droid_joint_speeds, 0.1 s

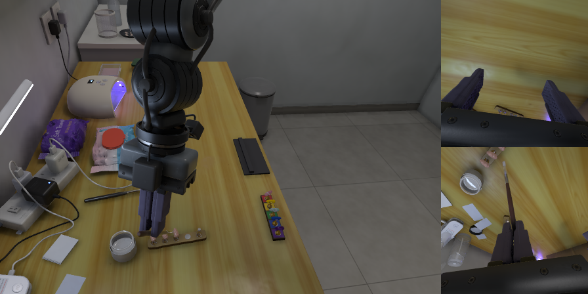R joints 79 28 -104 85 -50 -5 80, 544 -74 166, 15 31 -94, -90 43 0, 7. L joints -1 3 -14 107 3 -98 12, 434 167 116, 12 0 -99, 0 100 0, 94. Torso joints 498. Base. Camera 512 207 540, -16 -76 -63, -99 16 7

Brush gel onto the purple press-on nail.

[-0.09, -0.07, 0.01, 0.51, -0.47, -0.70, 1.64, 0.92, -0.01, 0.00, 0.00, -0.02, 0.00, 0.02, 0.00, 0.00, 0.008, 0.000, 0.000, 0.00]
